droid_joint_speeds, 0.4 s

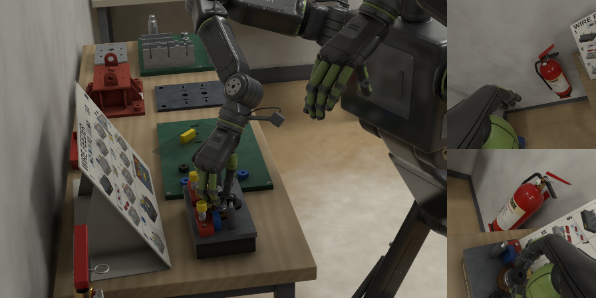R joints 111 34 -123 119 -125 52 -97, 465 -83 968, 0 -2 -100, 95 31 -1, 23, tips 15 28 124, 24 65 125, 7 67 125, -10 43 56, -22 41 51. L joints 128 54 -80 113 95 -100 60, 403 210 1278, 0 0 -100, -100 0 0, 96, tips 15 12 123, 21 -106 124, 4 -106 125, -13 -107 122, -28 -104 102. Torso joints 447. Base. Camera 1109 1028 1766, -45 -76 -47, -85 53 -4

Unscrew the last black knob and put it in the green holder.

[-0.16, -0.63, 0.24, -0.37, 0.57, 1.35, 1.78, 0.71, 0.000, -0.003, 0.000, -0.001, 0.003, 0.000, 0.000, 0.000, 0.000, 0.000, -0.003, 0.010, 0.000, -0.004, 0.007, 0.00, 0.00, 0.00, 0.01, 0.00, 0.00, 0.01, 0.00, 0.000, 0.000, 0.000, 0.000, 0.000, 0.000, 0.000, 0.000, 0.000, 0.000, 0.000, 0.000, 0.000, 0.000, 0.000, 0.002, 0.000, 0.000, 0.000]
